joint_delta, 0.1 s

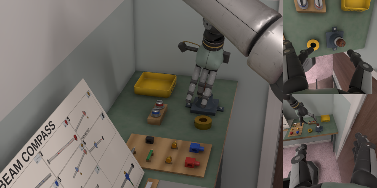R joints -5 56 43 137 -79 8 173, 463 -298 296, 65 58 -50, 68 -74 2, 126, tips 0 -75 145, 23 74 147, 0 74 147, -23 74 147. L joints 116 19 -128 99 -50 4 -59, 608 86 123, 29 -7 -96, 64 -73 25, 94, tips 0 59 145, 23 -100 132, 0 -53 146, -23 -103 129. Torso joints 705. Base. Camera -457 796 778, 80 -37 -48, -43 -90 -2

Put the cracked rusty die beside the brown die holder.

R500500499500500500501500 L473517520516518413294483t500492499i500498498m500512500r500501500 B500500500
